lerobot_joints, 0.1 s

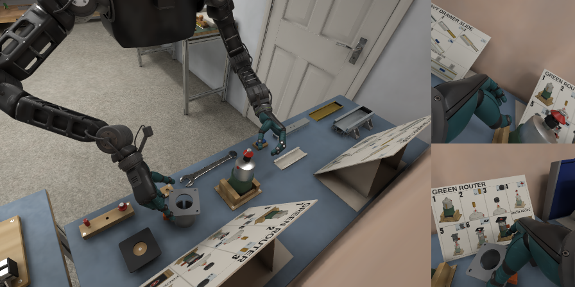R joints 28 61 -52 110 21 -39 105, 573 -241 127, 31 57 -76, 88 -47 0, 72, tips 15 -12 123, 15 106 124, 6 43 74, -10 40 66. L joints 7 28 -27 108 7 -34 95, 590 114 153, 45 -76 -47, -86 -51 -1, 30, tips 15 -24 125, 21 -69 125, 4 -69 125, -12 -70 122. Torso joints 412. Camera 890 -379 695, -54 46 -71, 58 81 9
{"right_j1.pos": 27.7, "right_j2.pos": 61.0, "right_j3.pos": -51.7, "right_j4.pos": 109.8, "right_j5.pos": 20.6, "right_j6.pos": -38.9, "right_j7.pos": 104.6, "right_grip.pos": 75, "right_thumb_x.pos": 15.1, "right_thumb_y.pos": -12.4, "right_thumb_z.pos": 123.0, "right_index_x.pos": 15.4, "right_index_y.pos": 106.1, "right_index_z.pos": 123.6, "right_middle_x.pos": 6.4, "right_middle_y.pos": 43.1, "right_middle_z.pos": 73.6, "right_ring_x.pos": -9.8, "right_ring_y.pos": 40.4, "right_ring_z.pos": 65.5, "left_j1.pos": 7.2, "left_j2.pos": 28.1, "left_j3.pos": -26.9, "left_j4.pos": 107.5, "left_j5.pos": 6.9, "left_j6.pos": -33.8, "left_j7.pos": 95.3, "left_grip.pos": 31, "left_thumb_x.pos": 15.1, "left_thumb_y.pos": -24.1, "left_thumb_z.pos": 124.5, "left_index_x.pos": 20.9, "left_index_y.pos": -69.2, "left_index_z.pos": 125.2, "left_middle_x.pos": 4.1, "left_middle_y.pos": -69.0, "left_middle_z.pos": 125.4, "left_ring_x.pos": -12.4, "left_ring_y.pos": -69.6, "left_ring_z.pos": 121.7, "t1.pos": 412.0}

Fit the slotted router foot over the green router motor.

{"right_j1.pos": 26.8, "right_j2.pos": 57.1, "right_j3.pos": -52.0, "right_j4.pos": 107.5, "right_j5.pos": 17.0, "right_j6.pos": -39.3, "right_j7.pos": 105.2, "right_grip.pos": 75, "right_thumb_x.pos": 15.3, "right_thumb_y.pos": -12.3, "right_thumb_z.pos": 122.9, "right_index_x.pos": 15.5, "right_index_y.pos": 106.0, "right_index_z.pos": 123.6, "right_middle_x.pos": 6.4, "right_middle_y.pos": 43.0, "right_middle_z.pos": 73.0, "right_ring_x.pos": -9.8, "right_ring_y.pos": 40.6, "right_ring_z.pos": 64.9, "left_j1.pos": 7.2, "left_j2.pos": 28.1, "left_j3.pos": -26.9, "left_j4.pos": 107.5, "left_j5.pos": 6.9, "left_j6.pos": -33.8, "left_j7.pos": 95.3, "left_grip.pos": 31, "left_thumb_x.pos": 15.2, "left_thumb_y.pos": -24.1, "left_thumb_z.pos": 124.5, "left_index_x.pos": 20.9, "left_index_y.pos": -68.9, "left_index_z.pos": 125.7, "left_middle_x.pos": 4.1, "left_middle_y.pos": -68.4, "left_middle_z.pos": 124.9, "left_ring_x.pos": -12.4, "left_ring_y.pos": -69.5, "left_ring_z.pos": 121.7, "t1.pos": 412.1}
